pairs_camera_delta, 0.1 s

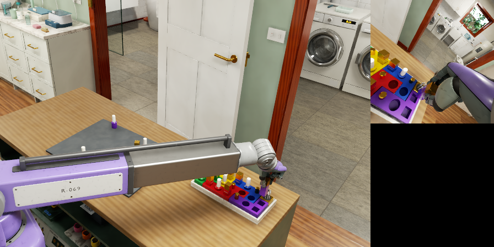R 293 213 1303, -4 86 52, 65 -37 66, 17, tips 14 31 122, 24 63 123, 6 63 123, -8 29 64, -17 31 56. Base. Camera 982, 5 -85 -52

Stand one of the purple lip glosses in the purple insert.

position x=-2 y=+20 z=+12 rotation rx=+0.2 ry=-0.1 rz=-0.8 grip=-15 thumb thumb_x=+1 thumb_y=+15 thumb_z=-5 index index_x=-1 index_y=-7 index_z=-2 middle middle_x=+0 middle_y=-9 middle_z=-3 ring ring_x=+0 ring_y=+0 ring_z=-1 little little_x=+1 little_y=+0 little_z=+1 | base forward=+0 left=+0 turn_left=+0.0
